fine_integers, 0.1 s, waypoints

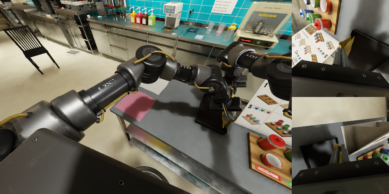R 713 -322 143, 17 -50 -85, -18 -86 47, 8. L 528 -284 142, 13 -67 -74, 16 75 -65, 2. Base. Head 20 49. Camera 124 28 592, 62 23 -75, 34 -94 0
71310,-32233,14259,26079,-1775,2932,778,52839,-28374,14180,1515,27685,-10513,178,0,0,0,3494,8513

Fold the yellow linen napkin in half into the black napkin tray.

70914,-34037,13987,25991,-1761,2915,567,52471,-30153,13911,1500,27653,-10617,0,28,0,-7,3412,8518
